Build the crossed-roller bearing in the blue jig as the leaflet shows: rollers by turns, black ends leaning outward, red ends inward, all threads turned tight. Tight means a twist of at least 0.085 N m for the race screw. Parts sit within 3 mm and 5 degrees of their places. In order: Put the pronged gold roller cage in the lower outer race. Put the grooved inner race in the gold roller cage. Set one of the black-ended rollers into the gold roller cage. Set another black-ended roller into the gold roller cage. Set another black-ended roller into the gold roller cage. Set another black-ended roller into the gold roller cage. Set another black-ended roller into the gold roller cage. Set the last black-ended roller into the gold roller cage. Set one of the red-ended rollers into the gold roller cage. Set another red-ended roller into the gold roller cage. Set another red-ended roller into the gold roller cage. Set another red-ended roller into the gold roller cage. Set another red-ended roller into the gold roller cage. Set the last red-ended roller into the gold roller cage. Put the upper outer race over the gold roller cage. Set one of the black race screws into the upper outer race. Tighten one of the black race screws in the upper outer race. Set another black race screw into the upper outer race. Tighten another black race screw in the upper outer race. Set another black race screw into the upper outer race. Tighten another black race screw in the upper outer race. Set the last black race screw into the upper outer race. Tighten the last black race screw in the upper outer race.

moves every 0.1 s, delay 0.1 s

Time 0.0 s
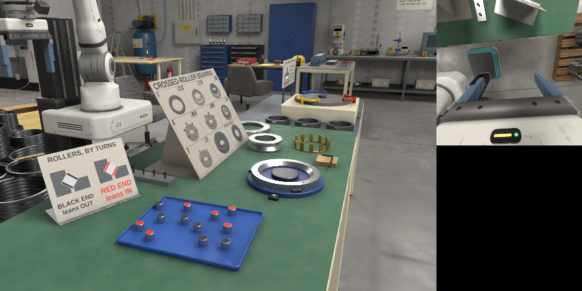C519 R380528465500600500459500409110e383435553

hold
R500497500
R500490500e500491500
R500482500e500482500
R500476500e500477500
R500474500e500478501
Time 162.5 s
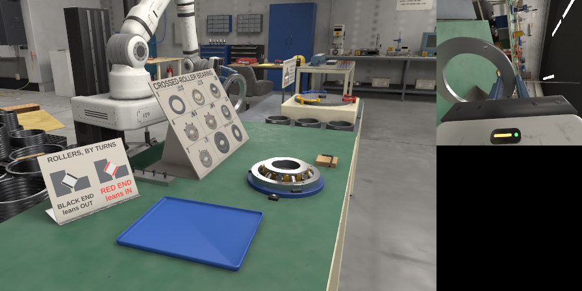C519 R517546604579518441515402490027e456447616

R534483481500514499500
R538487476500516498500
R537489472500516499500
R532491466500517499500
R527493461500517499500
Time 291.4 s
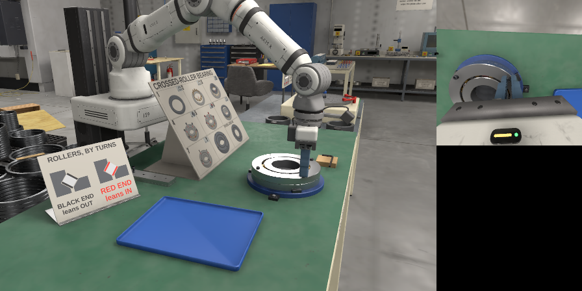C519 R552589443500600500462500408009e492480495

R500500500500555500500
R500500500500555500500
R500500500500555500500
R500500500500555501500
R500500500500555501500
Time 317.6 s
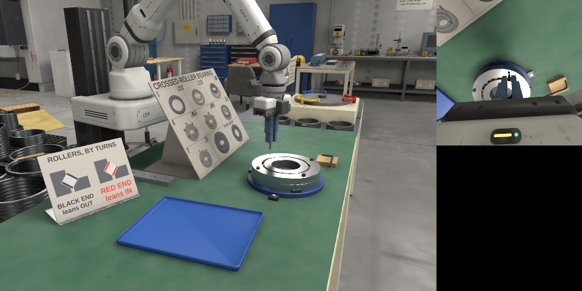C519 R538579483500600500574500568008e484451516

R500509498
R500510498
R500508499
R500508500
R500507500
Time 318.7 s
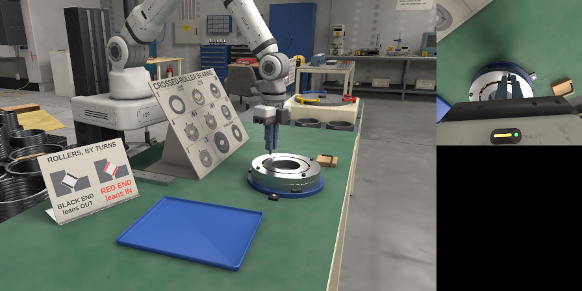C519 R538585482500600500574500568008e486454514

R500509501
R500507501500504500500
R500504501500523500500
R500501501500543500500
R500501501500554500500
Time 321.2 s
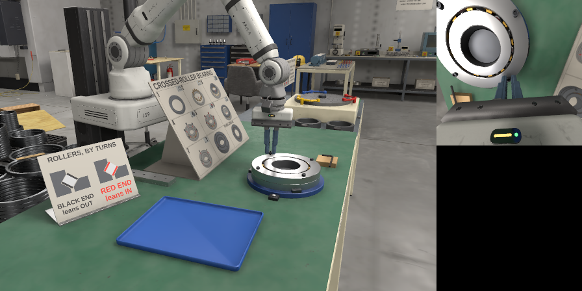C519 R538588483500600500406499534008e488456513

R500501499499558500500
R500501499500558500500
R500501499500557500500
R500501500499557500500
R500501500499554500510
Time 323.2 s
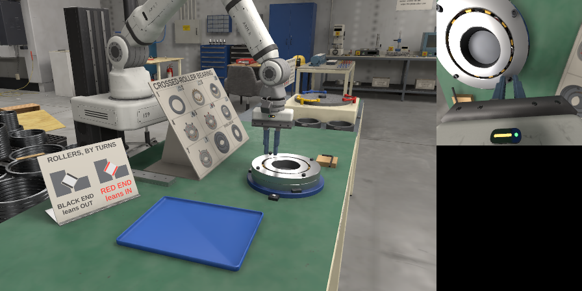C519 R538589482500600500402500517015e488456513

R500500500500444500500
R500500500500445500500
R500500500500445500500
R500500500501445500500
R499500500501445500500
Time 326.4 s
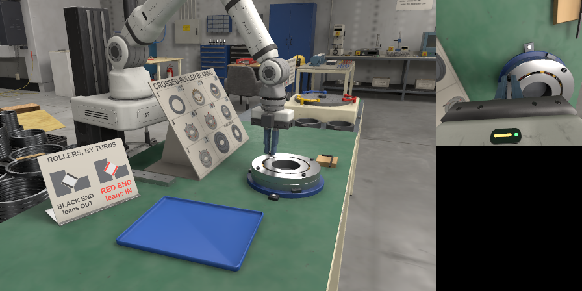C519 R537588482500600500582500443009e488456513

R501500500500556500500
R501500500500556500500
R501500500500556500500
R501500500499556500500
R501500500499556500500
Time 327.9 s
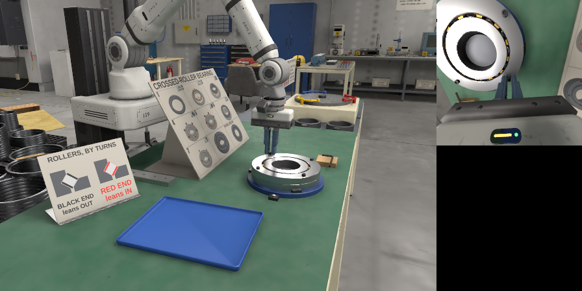C519 R538588483500600500412500547009e488456513

R500500500500556500500
R500500500500556500500
R500500500499555500500
R500500500499555500500
R500500500500552500510
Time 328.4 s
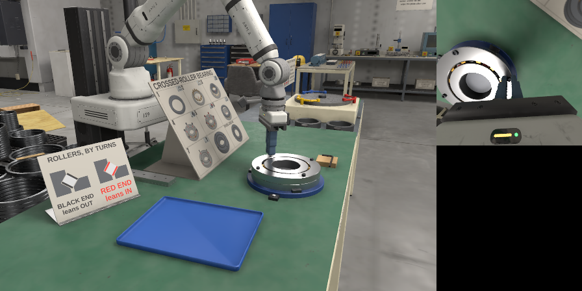C519 R538588482500600500493500600009e488456513

R500500500500533500507
R500500500500512500500
R500500500500502500500
R500500500500496500500
R500500500500477500500
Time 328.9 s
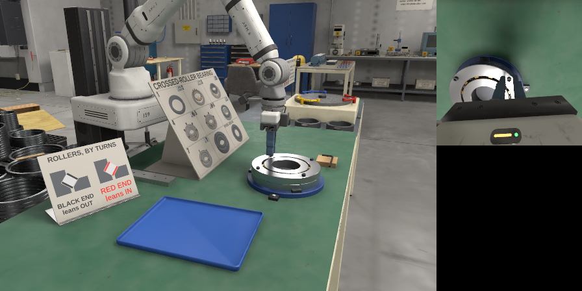C519 R538589482500600500532500595016e488456513

R500499500500457500500
R500499500500447500500
R500500500500445499500
R500500500500445499500
R499500500500445500500
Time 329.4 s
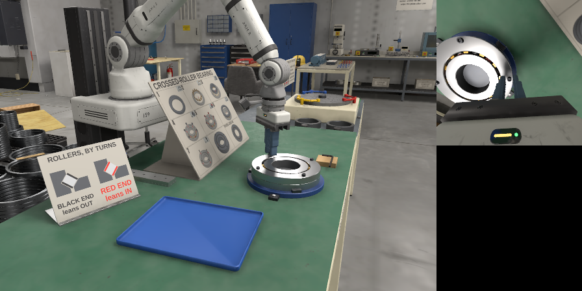C519 R538589482500600500453500588016e488456513

R499499500500445500500
R500500501500445500500
R500500500500445500500
R500500500500444500500
R500499500500444500500
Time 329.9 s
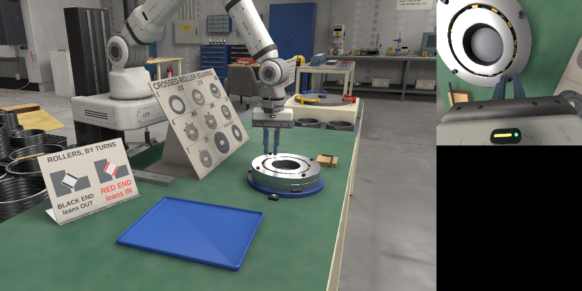C519 R538589482500600500400500507016e488456513

R500499500500445500500
R500500500500445500500
R500500500500445500500
R499500500500445500500
R499500500500445500500
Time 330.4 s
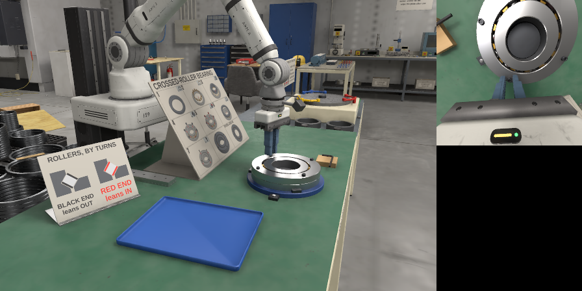C519 R538588482500600500440500420016e488456513

R500500500500445500500
R500500500500444500500
R500500500500444500500
R500499500500445500500
R500499500500445500500
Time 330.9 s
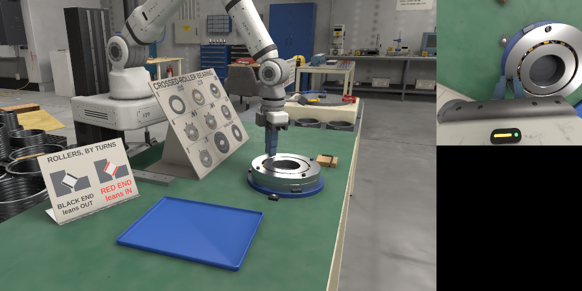C519 R538589482500600500536500407016e488456513

R500500500500445500500
R500500500500445500500
R500500500500445500500
R500500500500444500500
R500500500500448500500
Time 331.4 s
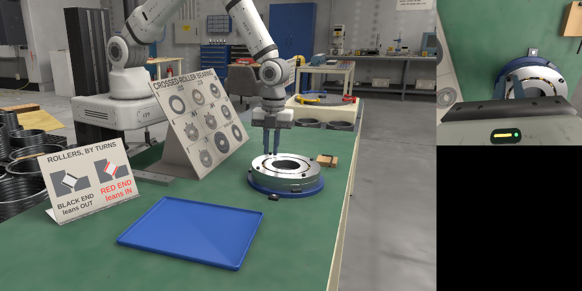C519 R538589482500600500598500481016e488456513

R500499500500467499500
hold
R499500500500498500500
R499500501500500500484
R500500501
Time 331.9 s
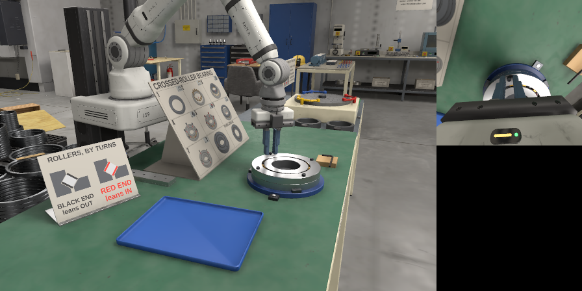C519 R538589482500600500598500520016e488456513

hold
hold
hold
hold
R501500500500523500500
R501500500500545500500
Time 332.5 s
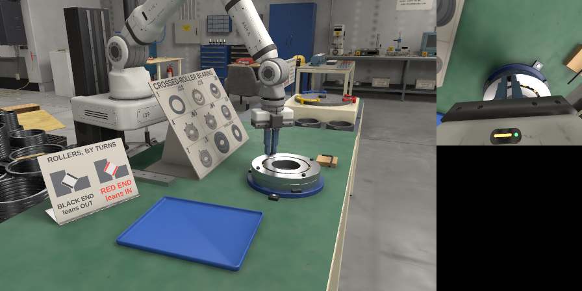C519 R538589482500600500598500520009e488456513

R501500500500555500500
R501500500500555500500
R501500500500556500500
R501500500500556500500
R501500500500556500500
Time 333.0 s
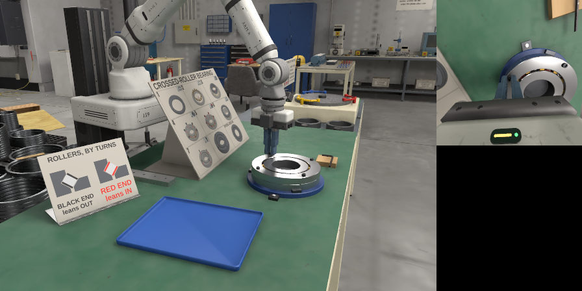C519 R537589482500600500576500435009e488456513

R501500500500556500500
R501500500500556500500
R501500500500556500500
R501500500500556500500
R501500500500556500500
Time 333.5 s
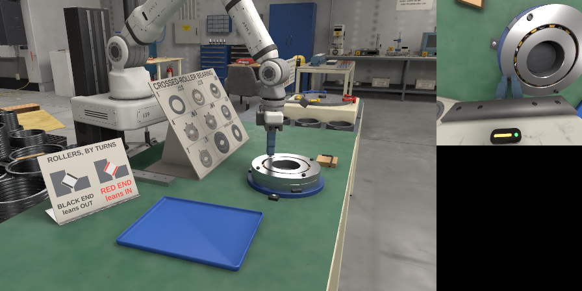C519 R537589482500600500486500401009e488456513

R501500500500556500500
R501500500500556500500
R501500500500556500500
R501500500499556500500
R501500500499556500500
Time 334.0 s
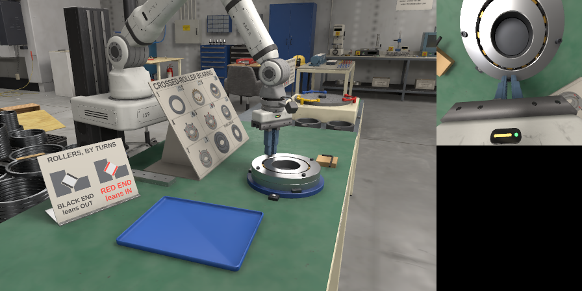C519 R537589482500600500409500459009e488456513

R501500500500556500500
R501500500500556499500
R501500500500556500500
R501500500500556500500
R501500500499556500500
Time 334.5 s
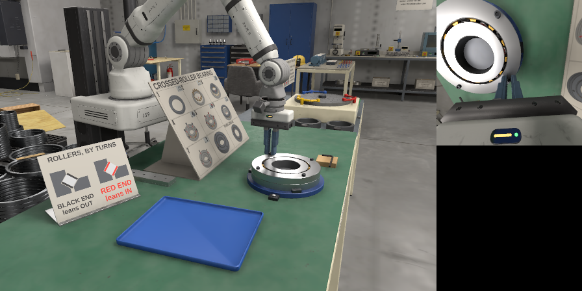C519 R537589482500600500417499556009e488456513

R501500500499555500500
R501500500500555500500
R501500500500555499500
R501500500499552499510
R501500500499533500507
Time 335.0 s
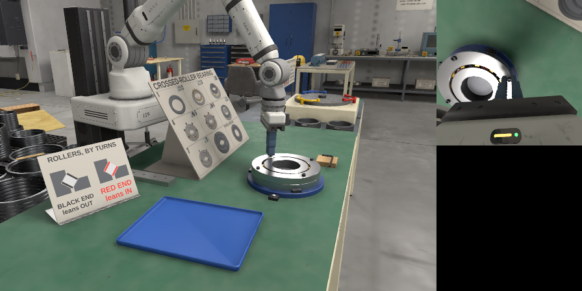C519 R537589482500600500502500600009e488456513

R501500500500513500500
R500500500
R499499500500496500500
R499499500500477500500
R500500500500457500500
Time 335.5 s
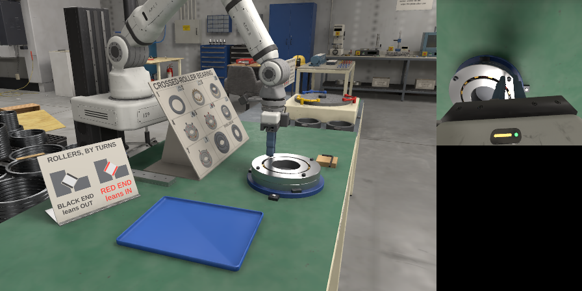C519 R538589482500600500530500595016e488456513

R500500500500447500500
R500500500500445500500
R500499500501445500500
R500500500501445500500
R500500500500445499500
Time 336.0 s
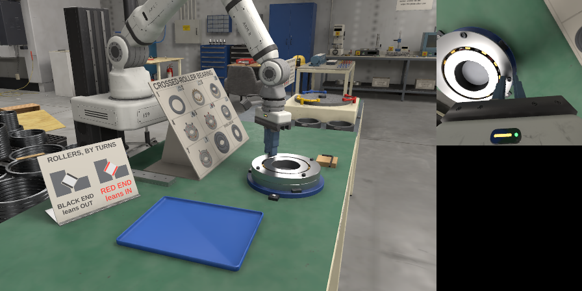C519 R538589482500600500444500583016e488456513

R500500500500445499500
R500499500500445500500
R499500500500444500500
R500500500500444500500
R500499500500445500500
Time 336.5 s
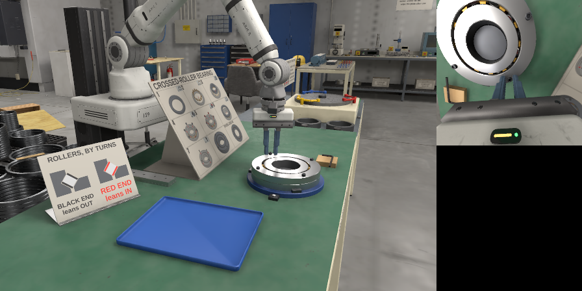C519 R538589482500600500400500497016e488456513

R500499500500445500500
R500500500500445500500
R499500500500445500500
R499500500500445500500
R500500500500445500500
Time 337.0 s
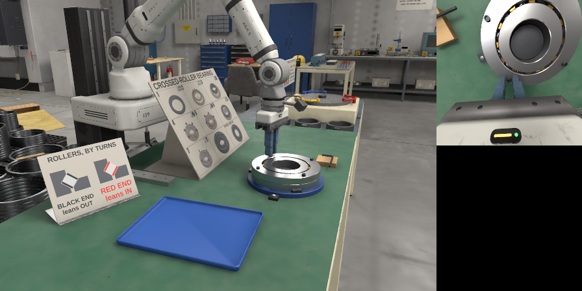C519 R538589482500600500449500414016e488456513

R500500500500444500500
R500500501500444500500
R500500500500445500500
R500499500500445500500
R500499500500445500500
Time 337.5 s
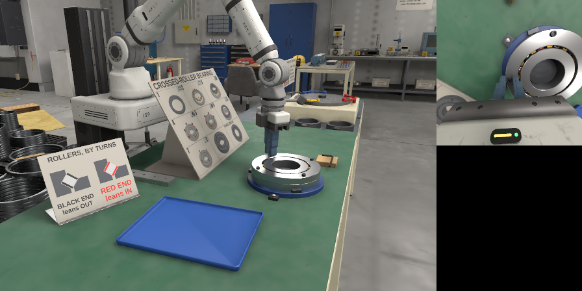C519 R538589482500600500545500411016e488456513

R500500500500445500500
R500500500500445500500
R500500500500444500500
R500499500500448500500
R500500500500467500500
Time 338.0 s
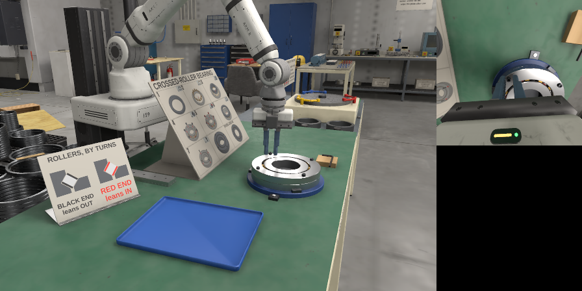C519 R538589482500600500600500491016e488456513

R500500500
hold
R499499500500500500484
hold
hold
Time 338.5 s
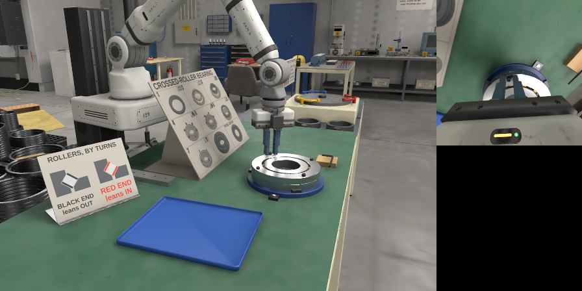C519 R538589482500600500598500520016e488456513

hold
hold
hold
R501500500500522500500
R501500500500545500500
R501500500500555500500
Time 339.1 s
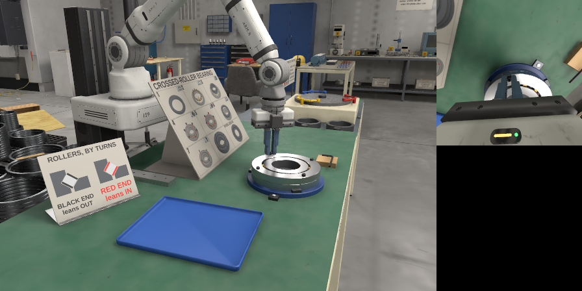C519 R537589482500600500600500509009e488456513

R501500500500556500500
R501500500500556500500
R501500500500556500500
R501500500499556500500
R501500500499556500500
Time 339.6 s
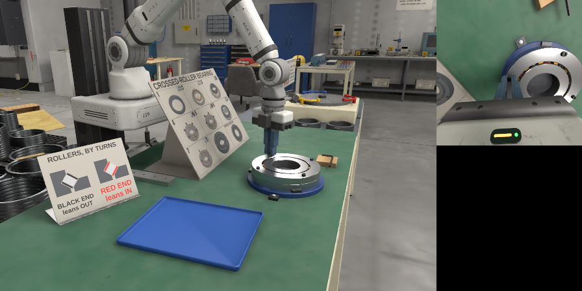C519 R537589482500600500561501421009e488456513

R501500500500555500500
R501500500500555499500
R501500500500556499500
R501500500500556500500
R501500500500556500500
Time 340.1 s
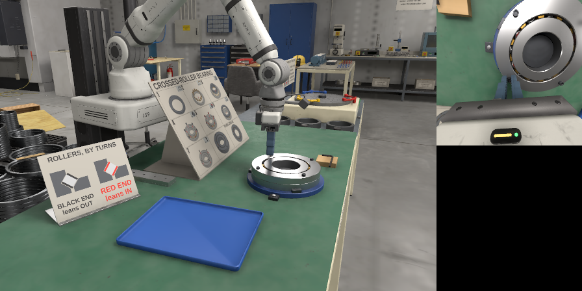C519 R537589482500600500466500406009e488456513

R501500500500556500500
R501500500499556500500
R501500500499556500500
R501500500500556500500
R501500500500555500500
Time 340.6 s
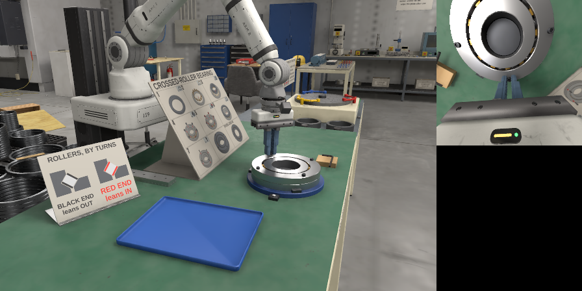C519 R537589483500600500402500479009e488456513

R501500500500555500500
R501500500500555500500
R501500500500556500500
R500500500499556500500
R500500500499555500500
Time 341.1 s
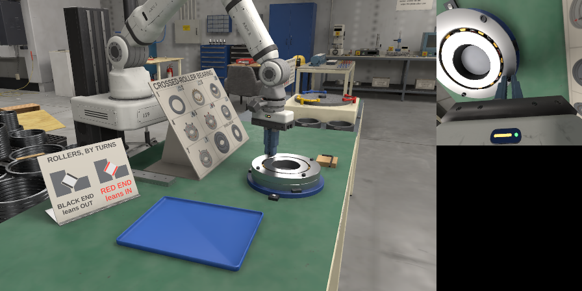C519 R538589483500600500430499571009e488456513

R500500500500555500500
R500500500500555500500
R500500500500552500510
R500500500499533500507
R500500500499513500500
